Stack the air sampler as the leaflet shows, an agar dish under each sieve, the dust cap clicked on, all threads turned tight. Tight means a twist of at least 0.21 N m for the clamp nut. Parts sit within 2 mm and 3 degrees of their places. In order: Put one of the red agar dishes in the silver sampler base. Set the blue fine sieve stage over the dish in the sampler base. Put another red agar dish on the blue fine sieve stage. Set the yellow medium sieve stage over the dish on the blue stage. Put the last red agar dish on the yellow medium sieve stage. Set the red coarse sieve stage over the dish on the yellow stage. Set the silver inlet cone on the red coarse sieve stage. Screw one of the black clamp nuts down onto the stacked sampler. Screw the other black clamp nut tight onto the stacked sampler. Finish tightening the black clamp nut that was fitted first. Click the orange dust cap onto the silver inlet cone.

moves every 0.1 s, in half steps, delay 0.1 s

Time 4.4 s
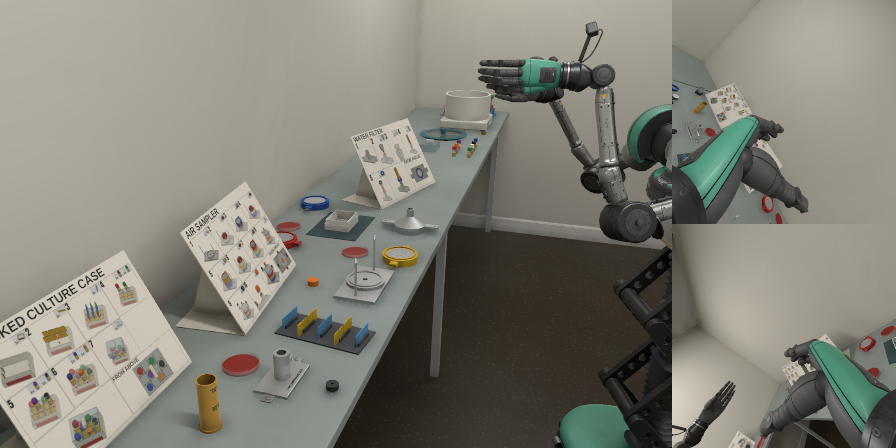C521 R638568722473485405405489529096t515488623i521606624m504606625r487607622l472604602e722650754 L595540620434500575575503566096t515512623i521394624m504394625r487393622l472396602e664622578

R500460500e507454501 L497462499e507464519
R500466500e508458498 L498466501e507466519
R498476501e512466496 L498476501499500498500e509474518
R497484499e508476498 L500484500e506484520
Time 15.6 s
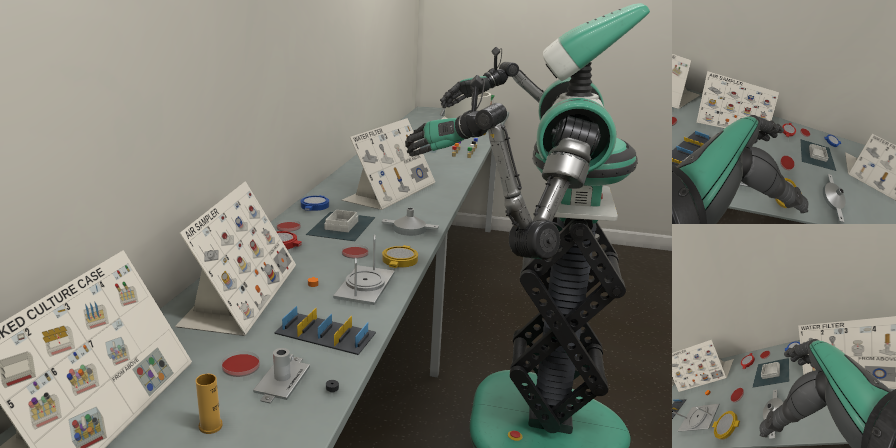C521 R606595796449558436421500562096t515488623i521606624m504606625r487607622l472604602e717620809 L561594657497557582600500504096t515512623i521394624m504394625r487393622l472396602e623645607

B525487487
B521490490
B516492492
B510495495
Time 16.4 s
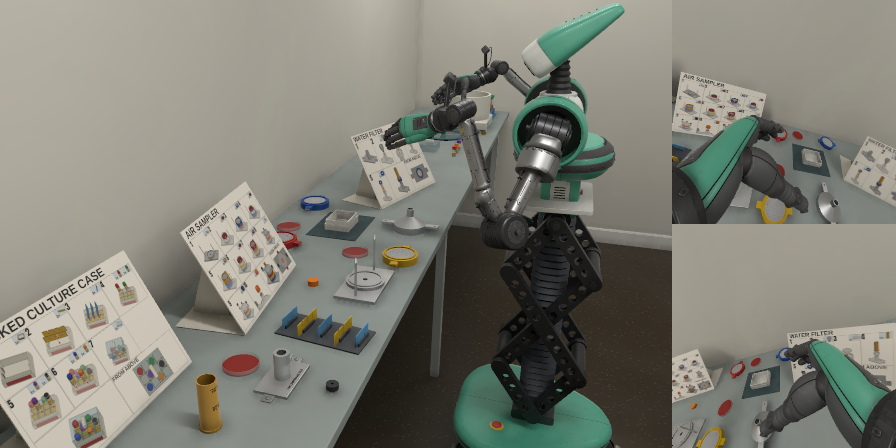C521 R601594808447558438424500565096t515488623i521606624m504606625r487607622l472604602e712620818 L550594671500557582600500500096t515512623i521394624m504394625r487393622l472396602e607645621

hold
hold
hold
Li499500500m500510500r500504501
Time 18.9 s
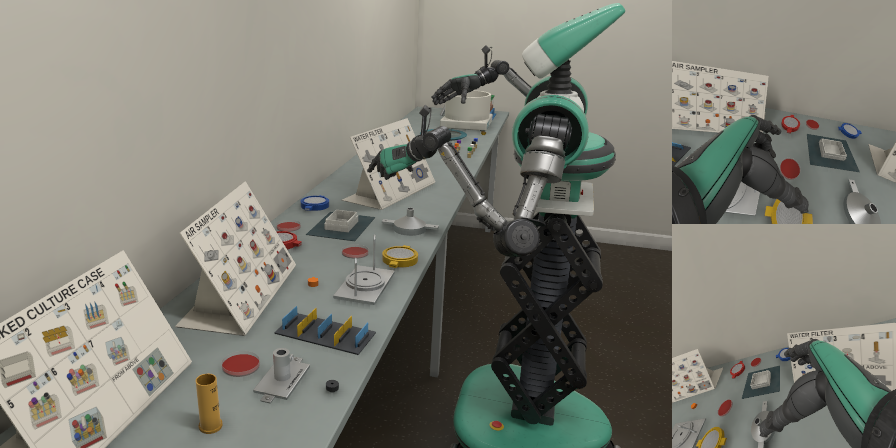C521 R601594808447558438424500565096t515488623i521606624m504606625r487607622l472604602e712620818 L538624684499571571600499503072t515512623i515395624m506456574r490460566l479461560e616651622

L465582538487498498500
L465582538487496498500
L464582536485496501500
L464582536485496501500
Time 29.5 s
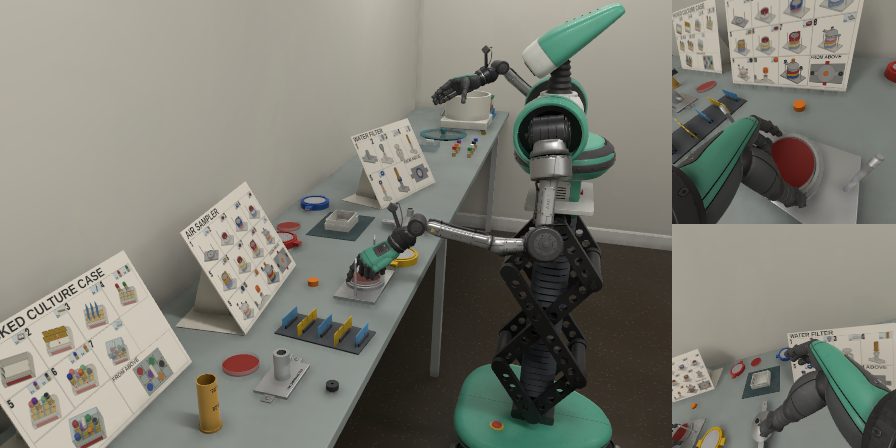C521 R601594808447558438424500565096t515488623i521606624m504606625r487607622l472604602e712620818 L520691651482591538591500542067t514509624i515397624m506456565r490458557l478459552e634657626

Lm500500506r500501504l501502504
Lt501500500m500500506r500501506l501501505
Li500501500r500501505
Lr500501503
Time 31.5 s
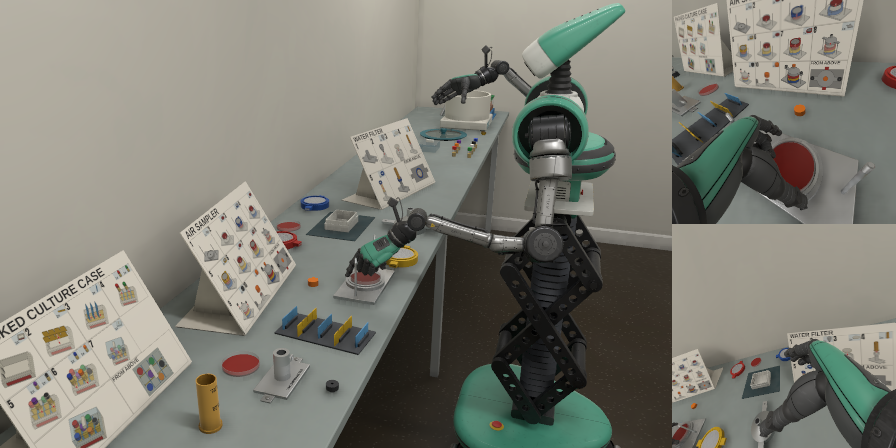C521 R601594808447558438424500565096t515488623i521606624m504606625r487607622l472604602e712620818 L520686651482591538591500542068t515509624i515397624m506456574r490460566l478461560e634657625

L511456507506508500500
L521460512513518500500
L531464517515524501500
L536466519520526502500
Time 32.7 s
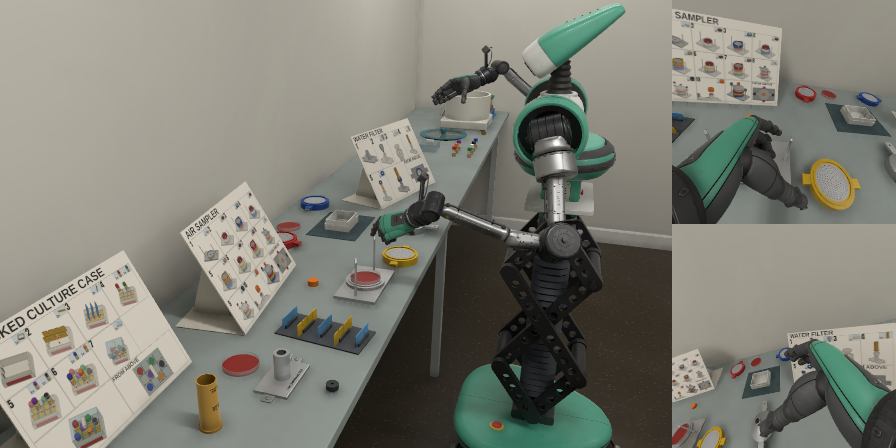C521 R601594808447558438424500565096t515488623i521606624m504606625r487607622l472604602e712620818 L541663664509571570600495491068t515509624i515397624m506456574r490460566l479461560e640652615

L536472523520530502500
L534472524520528502500
L528478518517522500500
L519486512511516500500
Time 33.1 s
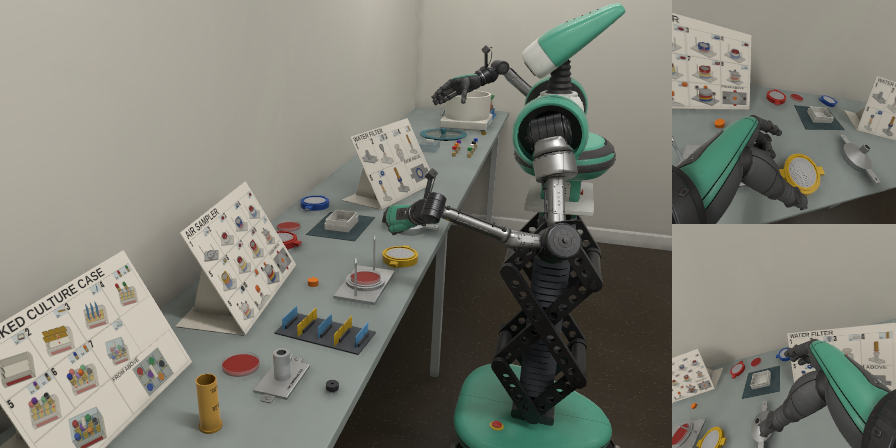C521 R601594808447558438424500565096t515488623i521606624m504606625r487607622l472604602e712620818 L549657669524560576596499471068t515509624i515397624m506456574r490460566l479461560e641652616

L510492505506510500500
hold
L500500500
hold
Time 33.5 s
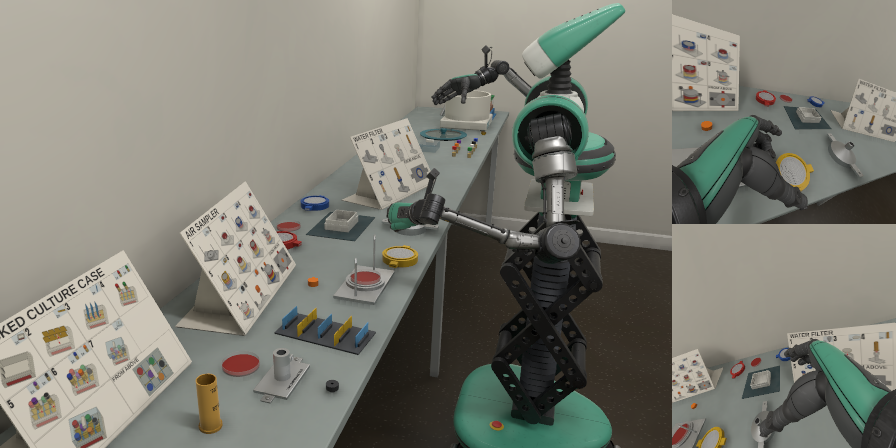C521 R601594808447558438424500565096t515488623i521606624m504606625r487607622l472604602e712620818 L551655670528557577594500466068t515509624i515397624m506456574r490460566l479461560e640652616

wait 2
Re487516498
R501500502e471536495
Re459546493
R500502500e452550491
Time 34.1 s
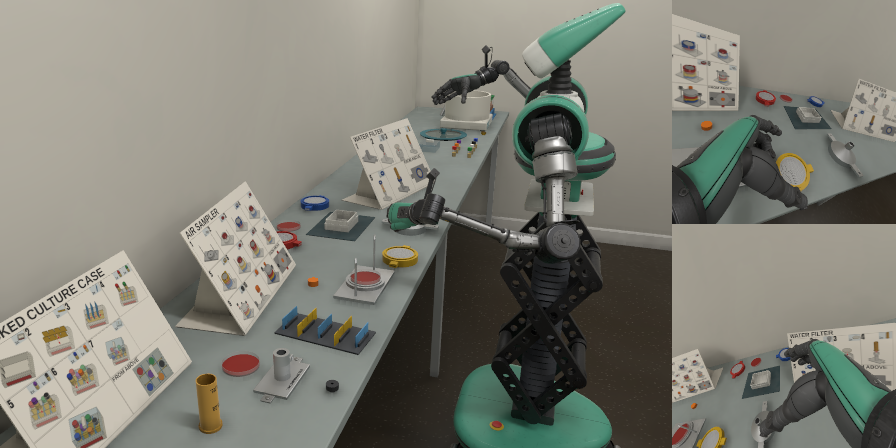C521 R601594808447557438424500565096t515488623i521606624m504606625r487607622l472604602e709624818 L551655670528557577594500466068t515509624i515397624m506456574r490460566l479461560e640652616

R502500499e445550488
R502500499e440548485
R500500500e436544482
R500502500e431544480
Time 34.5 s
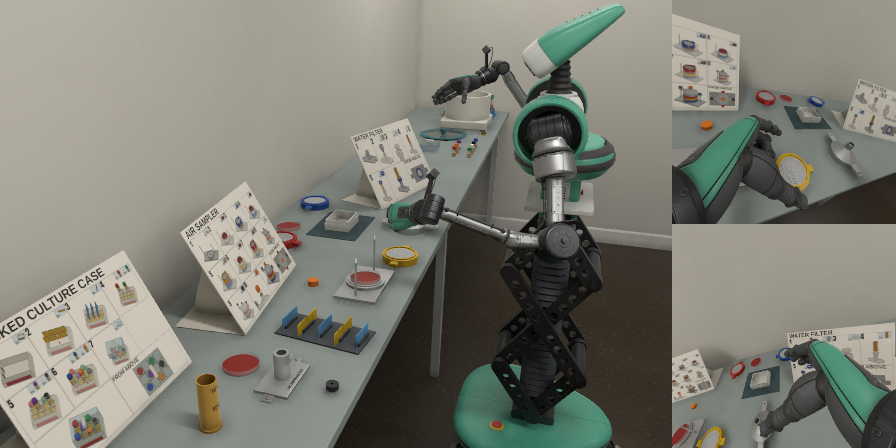C521 R601594808447557438424500565096t515488623i521606624m504606625r487607622l472604602e698634816 L551655670528557577594500466068t515509624i515397624m506456574r490460566l479461560e640652616

Re428540477
Re425534474
R500500500e444522480
Re473508490
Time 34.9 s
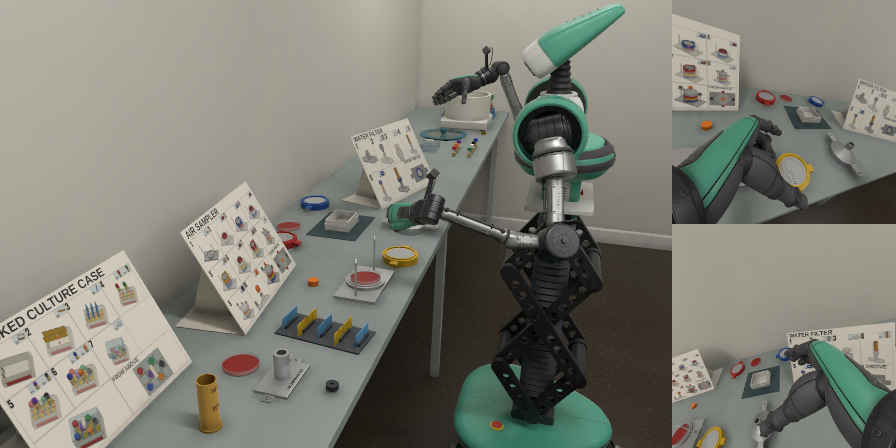C521 R601594808446557438424500565096t515488623i521606624m504606625r487607622l472604602e682643811 L551655670528557577594500466068t515509624i515397624m506456574r490460566l479461560e640652616

hold
hold
hold
hold
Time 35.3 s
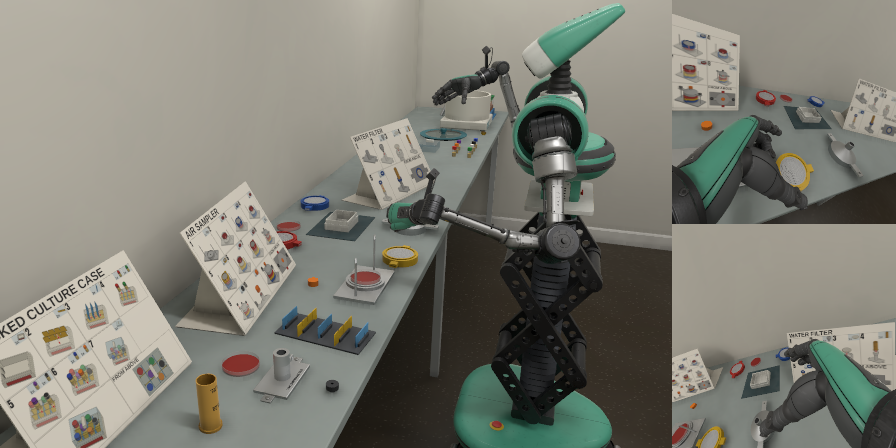C521 R601594808446557438424500565096t515488623i521606624m504606625r487607622l472604602e679644809 L551655670528557577594500466068t515509624i515397624m506456574r490460566l479461560e640652616

hold
B500500503
B503500510
B506500522
B509501534
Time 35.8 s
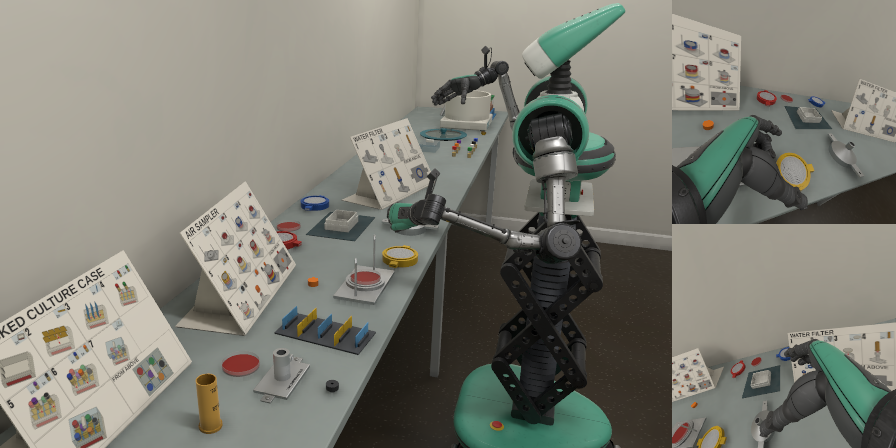C521 R600594807447557437423500564096t515488623i521606624m504606625r487607622l472604602e677644810 L551655669527557577594500467068t515509624i515397624m506456574r490460566l479461560e641652616

B512501545
B515501554
B517501562
B519501569
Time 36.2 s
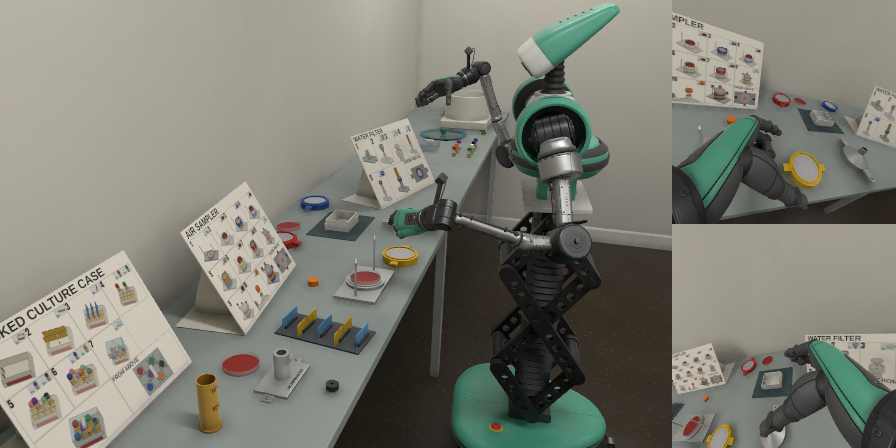C521 R579594798457557430415500552096t515488623i521606624m504606625r487607622l472604602e653644812 L552655654515557581598500481068t515509624i515397624m506456574r490460566l479461560e650652615

B520502574
B521502578
B521502579
B521502579
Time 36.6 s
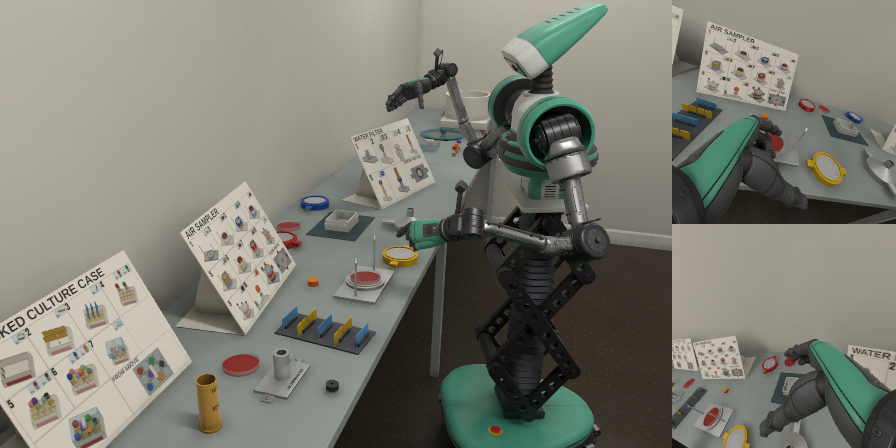C521 R553594779474557422405500532096t515488623i521606624m504606625r487607622l472604602e620644809 L558655632497557582600500504068t515509624i515397624m506456574r490460566l479461560e662652616

B521502577
B520502573
B518501567
B516501560
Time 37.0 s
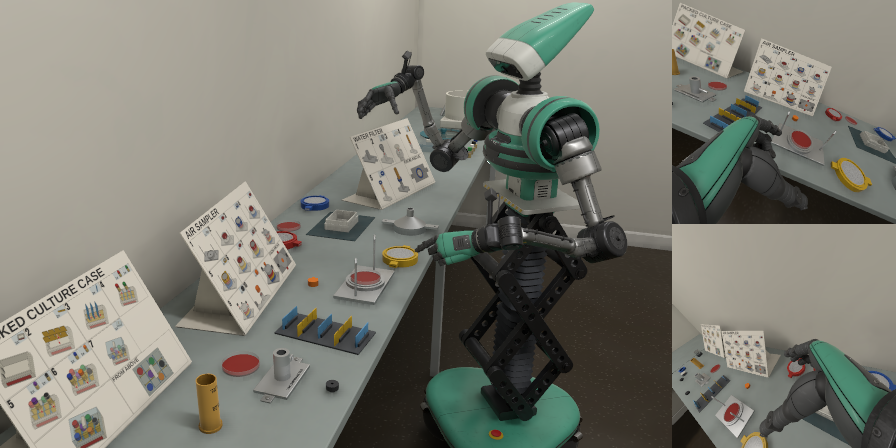C521 R531594753492557418400500510096t515488623i521606624m504606625r487607622l472604602e591644798 L568655612479557579597500526068t515509624i515397624m506456574r490460566l479461560e674652620

B514501551
B511501541
B508500530
B505500518
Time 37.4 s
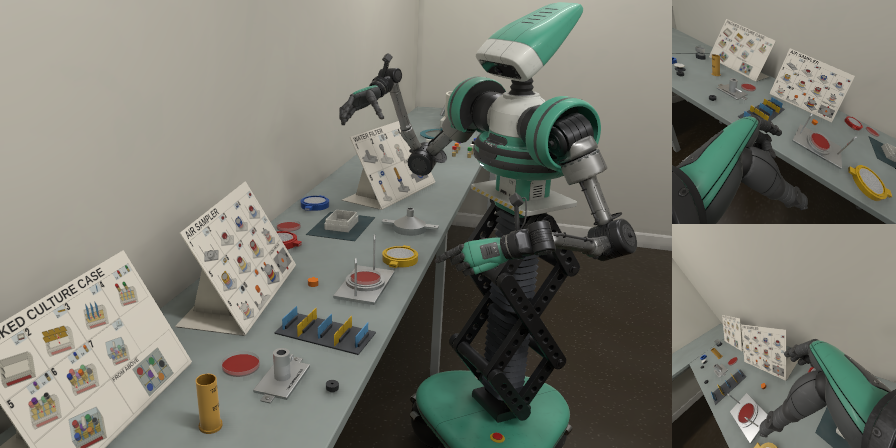C521 R520594735504557418400500495096t515488623i521606624m504606625r487607622l472604602e575644789 L577655601468557575592500539068t515509624i515397624m506456574r490460566l479461560e680652623

R503500503500500500500 B502500507
hold
hold
hold
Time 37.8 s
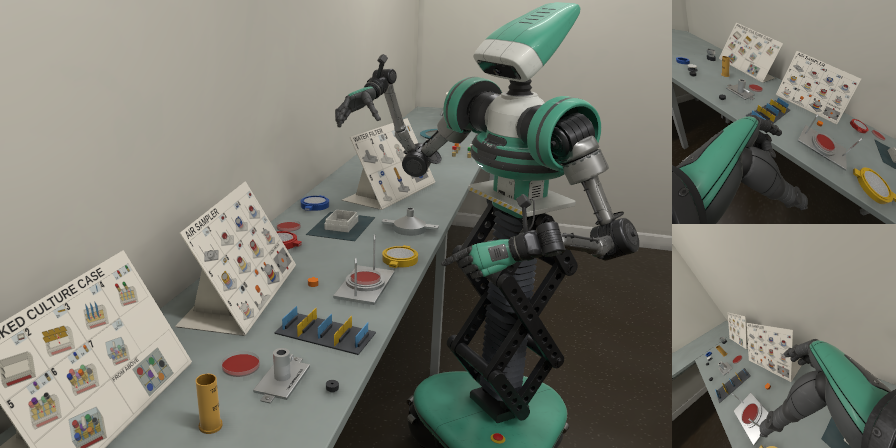C521 R519594733506557418400500493096t515488623i521606624m504606625r487607622l472604602e573644789 L579655599466557575591500541068t515509624i515397624m506456574r490460566l479461560e680652623

hold
hold
hold
hold
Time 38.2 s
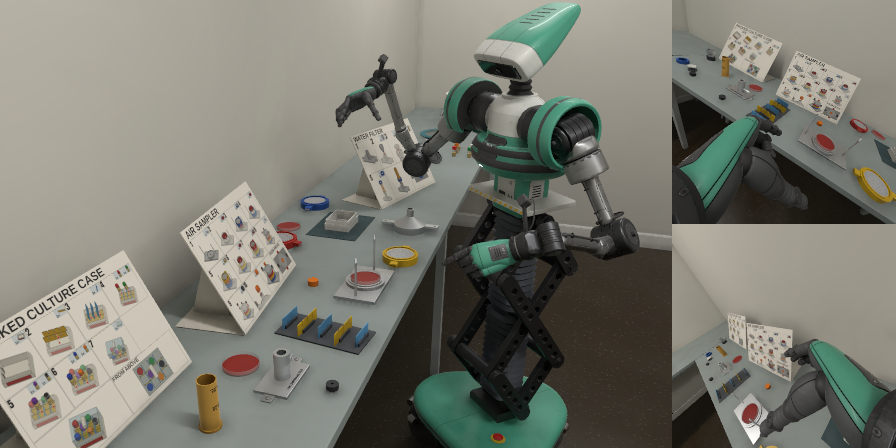C521 R519594733505557418400500493096t515488623i521606624m504606625r487607622l472604602e573644789 L579655599466557575591500541068t515509624i515397624m506456574r490460566l479461560e680652623

hold
E492501
E470504
E437508
E404512
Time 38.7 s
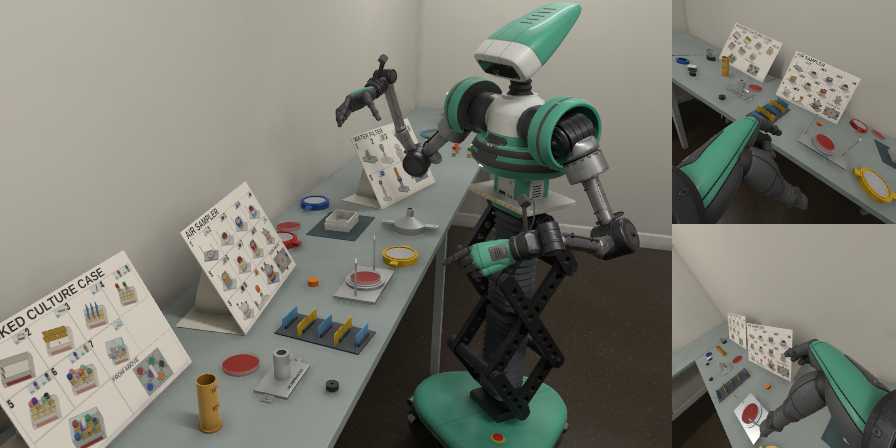C521 R519594733505557418400500493096t515488623i521606624m504606625r487607622l472604602e573644789 L579655599466557575591500541068t515509624i515397624m506456574r490460566l479461560e680652623

E378515
E366516
E369515
E388513
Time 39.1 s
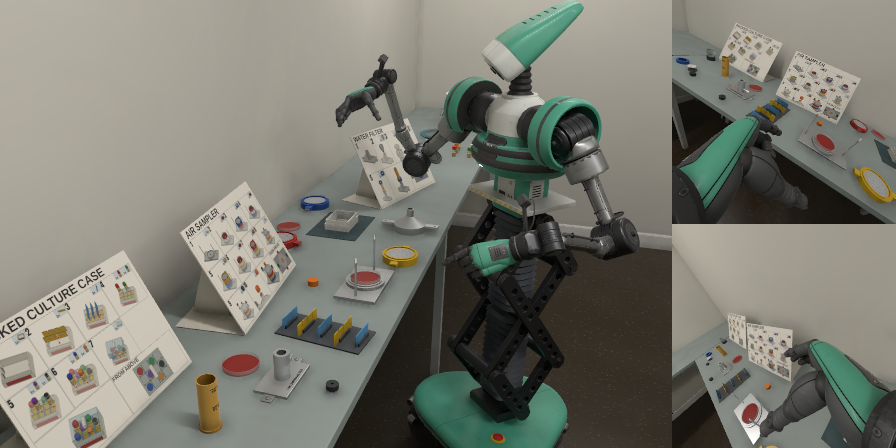C521 R519594733505557418400500493096t515488623i521606624m504606625r487607622l472604602e573644789 L579655599466557575591500541068t515509624i515397624m506456574r490460566l479461560e680652623

E420509
hold
hold
hold
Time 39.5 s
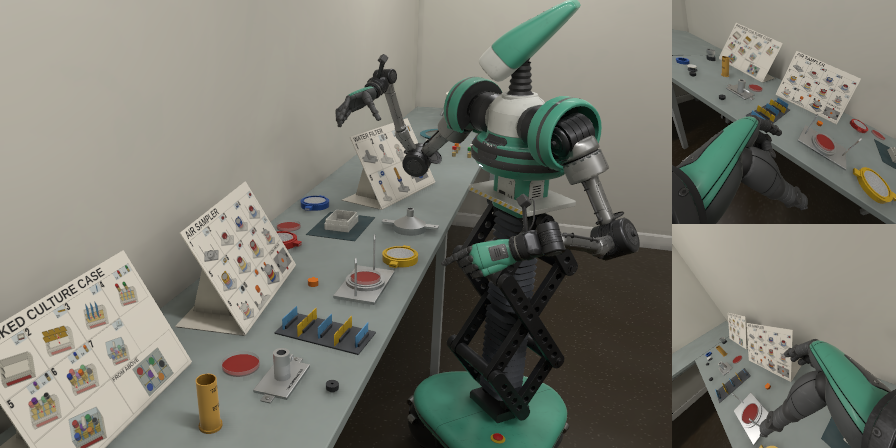C521 R519594733505557418400500493096t515488623i521606624m504606625r487607622l472604602e573644789 L579655599466557575591500541068t515509624i515397624m506456574r490460566l479461560e680652623

hold
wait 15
Rt500497499i500504498m500501499
Rt500490495i500512494m500508496r500504498l500502499
Rt500482489i500517489m500513492r500512493l499507495
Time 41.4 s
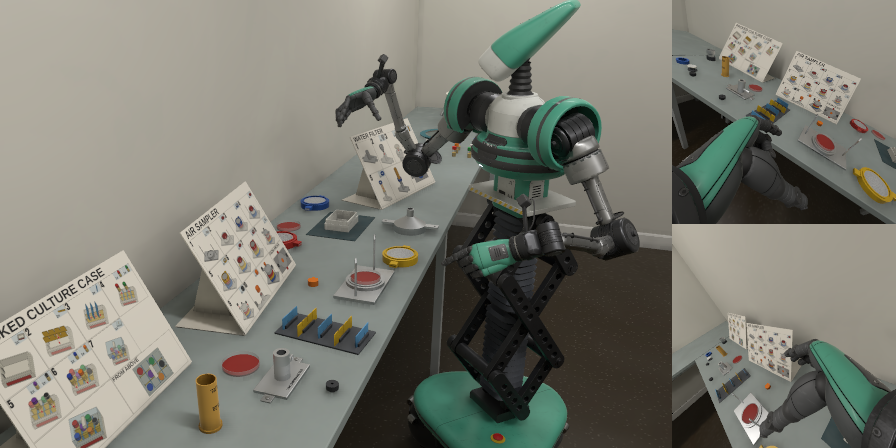C521 R519594733505557418400500493096t515486622i521607624m504607625r487607622l472604602e573644789 L579655599466557575591500541068t515509624i515397624m506456574r490460566l479461560e680652623

Rt501481487i500521485m500519487r500515490l499513490
Rt500486489m500513490r500515489l499514488
Ri500508492m500510491l498514486
Rt499497497r500509493
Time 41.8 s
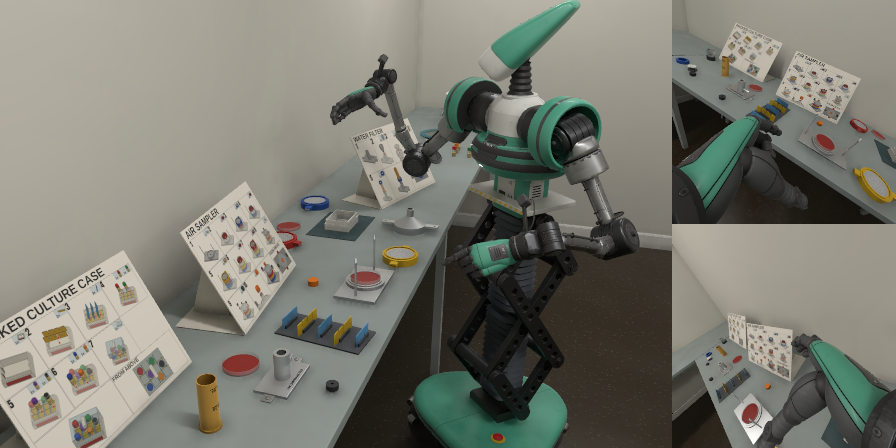C521 R519594733505557418400500493096t515464608i521628608m504627611r487625609l470621589e573644789 L579655599466557575591500541068t515509624i515397624m506456574r490460566l479461560e680652623

Rt497500499
Rt498500499r500503497l500502498
Rt501500499
hold
R497506508502502499500t501504504i500496504m500496504r500495504l501496505
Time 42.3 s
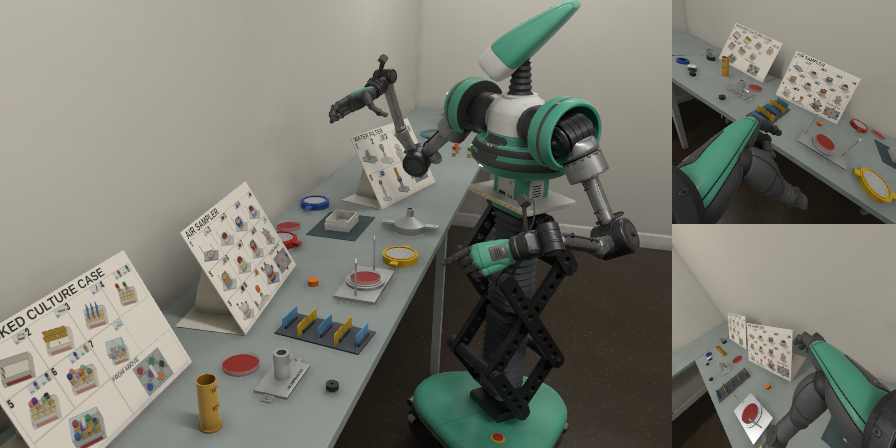C521 R519594733505557418400500493096t514464606i521630607m504630608r487631605l470624584e573644789 L579655599466557575591500541068t515509624i515397624m506456574r490460566l479461560e680652623

R489524526507510496500i500495505l502495506
R479544547512516494500t500504504i500495504m500496504r500495504
R473556561517522489500t500503503i500496504m500496504r500497503e537504528
R470564568519524488500t500503502i500497502e546494546
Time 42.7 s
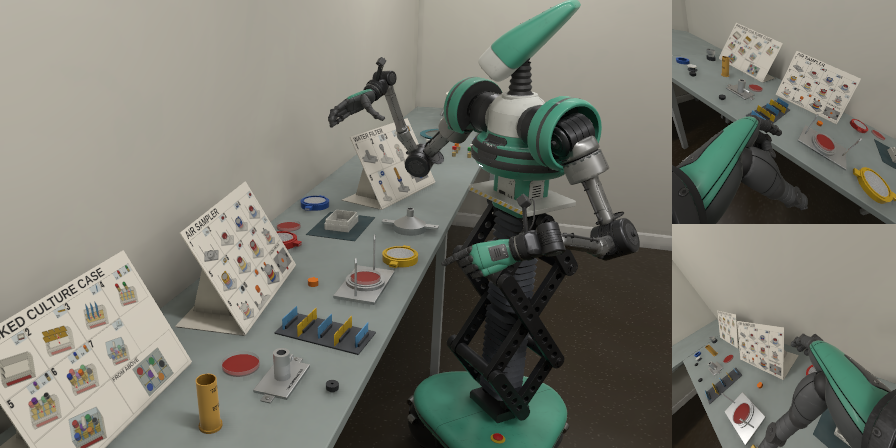C521 R516600738502561421400503500096t515468610i521625611m504626612r487626609l471620590e576645790 L579655599466557575591500541068t515509624i515397624m506456574r490460566l479461560e680652623

R469566570521524489500m500499500e546494541
R469566570521526489500t500508505i500494503m500497501r500499501
R468566569521526489500t500501501i500501500m500499500
R467568567521526489500t500504502i500497501m500498501
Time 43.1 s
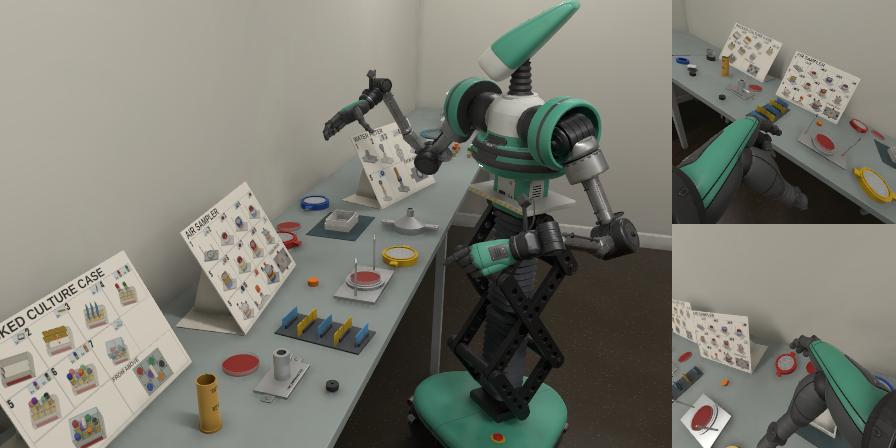C521 R510614753494572431402510519096t515472613i521621614m504623614r487624611l471619590e585645797 L579655599466557575591500541068t515509624i515397624m506456574r490460566l479461560e680652623

R467568567521526489500t500496498i500502499m500501500
R468568569519526490500t500497498
R466568569519524490500
R466568569521524489500
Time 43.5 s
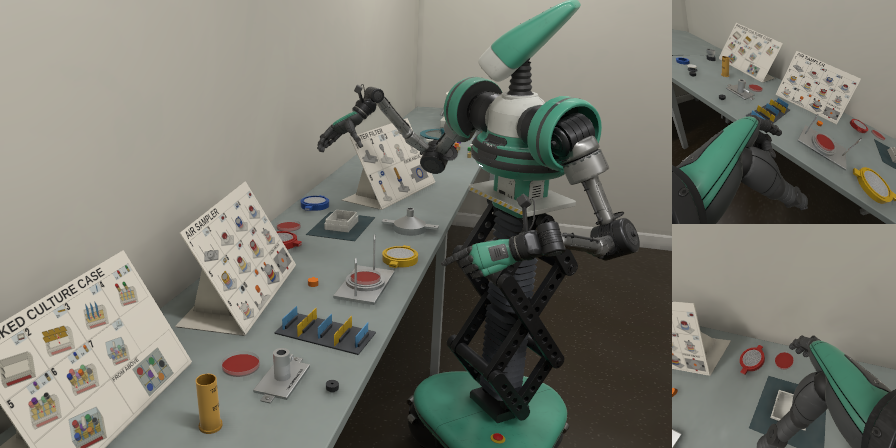C521 R503629769489582443409515539096t515472614i521621614m504622615r487623611l471619590e591644800 L579655599466557575591500541068t515509624i515397624m506456574r490460566l479461560e680652623

R467568567521526489500
R467568567521526489500
R467568567519526488500
R468568569519526490500
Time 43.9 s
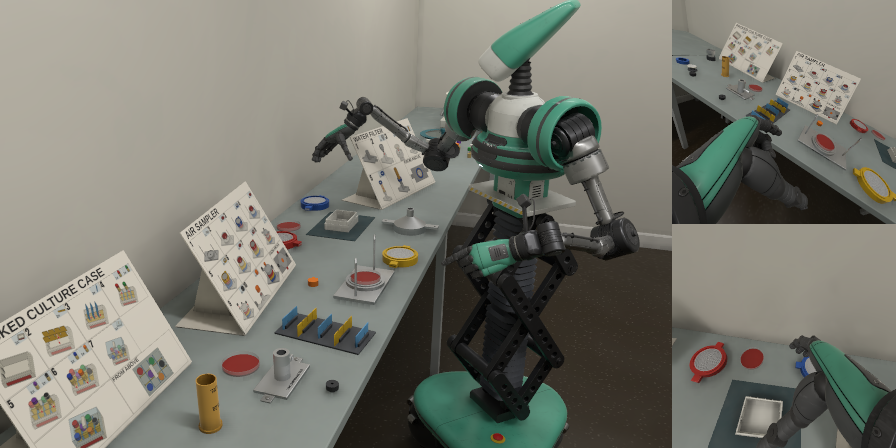C521 R496644784488590458419515557096t515471613i521622614m504623615r487623611l471619590e593643802 L579655599466557575591500541068t515509624i515397624m506456574r490460566l479461560e680652623

R468570569519526490500
R467570567521526489500
R467570567521526489500
R467570567519524490500
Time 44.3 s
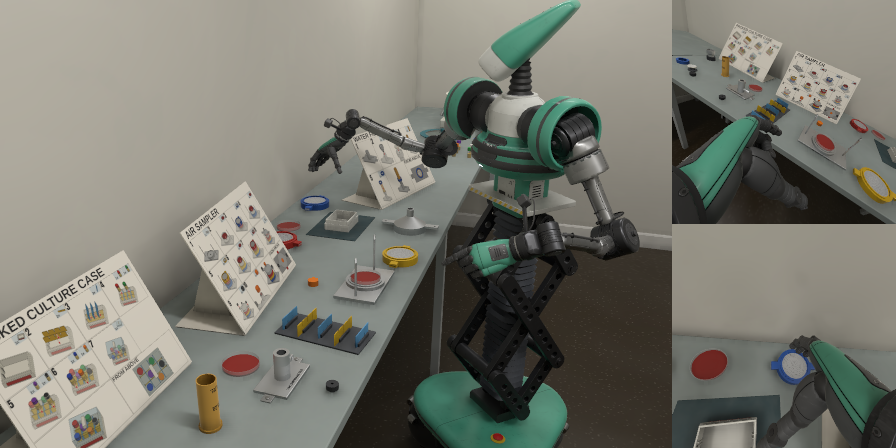C521 R489660799490596473432513573096t515471613i521622614m504623615r487623611l471619590e590640804 L579655599466557575591500541068t515509624i515397624m506456574r490460566l479461560e680652623

R467572567519524490500
R466572565519526490500
R466572565519526490500
R471568560519522493500
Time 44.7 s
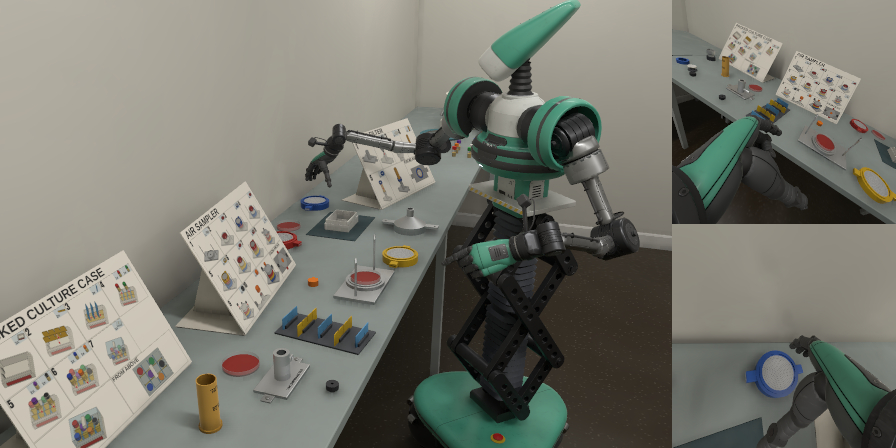C521 R482676814495599488447507585096t515471613i521622614m504623615r487623611l471619590e583638803 L579655599466557575591500541068t515509624i515397624m506456574r490460566l479461560e680652623

R478558548513518495500
R484544531510514497500
R491528514
R496514505502502499500
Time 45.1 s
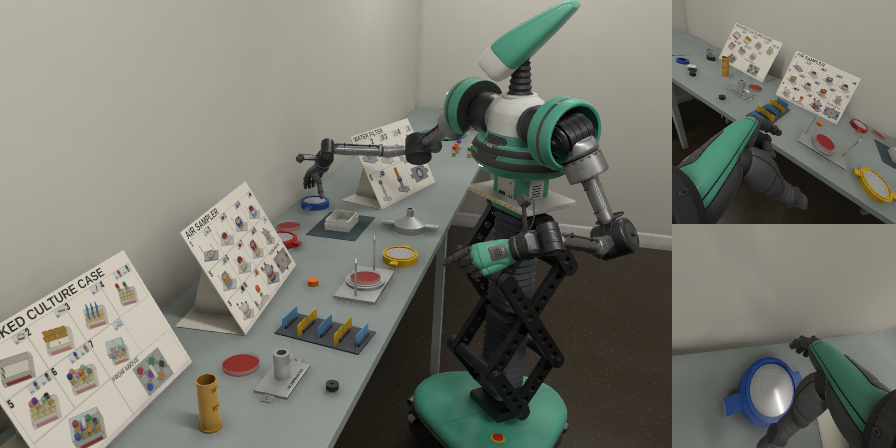C521 R477688825500600499459501591096t515471613i521622614m504623615r487623611l471619590e574636799 L579655599466557575591500541068t515509624i515397624m506456574r490460566l479461560e680652623

R498504501
hold
hold
hold
hold
